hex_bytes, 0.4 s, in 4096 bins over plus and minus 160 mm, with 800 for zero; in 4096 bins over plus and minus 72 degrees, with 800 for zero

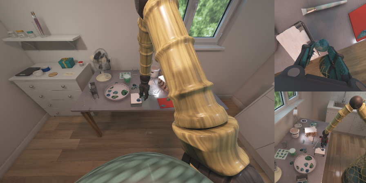R 63 632 629, 0 100 0, 77 0 -63, 42. Base. Head -24 42. Camera 1489, 0 67 74, 100 0 0

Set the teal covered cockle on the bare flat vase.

4DF54D84F7F57FE4E7B22800800800800800
